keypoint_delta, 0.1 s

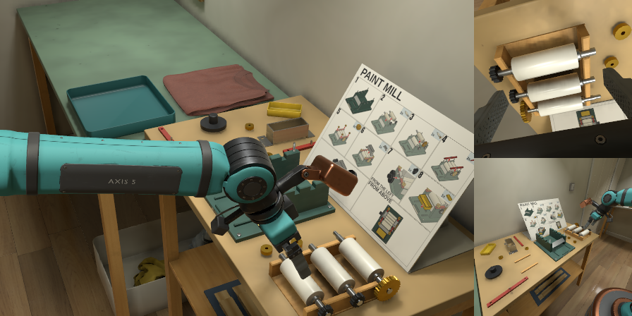R 97 727 804, 36 92 18, -43 -1 91, 110. Camera 844, 0 55 84, 100 -1 0

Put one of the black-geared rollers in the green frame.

R508508492505498499504501499
